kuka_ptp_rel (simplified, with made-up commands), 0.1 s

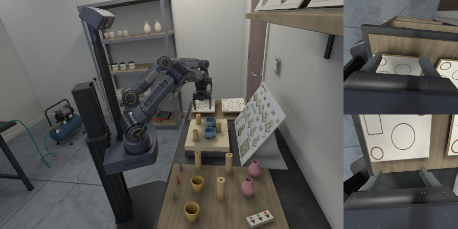R joints -15 52 24 76 -36 66 -16, 521 43 91, 5 9 -99, 91 -42 0, 90. L joints 3 54 -6 45 -10 82 -120, 633 285 91, -5 -9 -99, 91 -42 0, 90. Torso joints 512. Base. Camera 120 -1059 644, 15 88 -45, 97 -22 -12

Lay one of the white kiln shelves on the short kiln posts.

R: PTP_REL {A1 0.08, A2 0.29, A3 -0.15, A4 0.22, A5 -0.16, A6 -0.51, A7 0.10}
L: PTP_REL {A1 0.11, A2 0.11, A3 0.01, A4 0.48, A5 -0.02, A6 -0.60, A7 0.01}
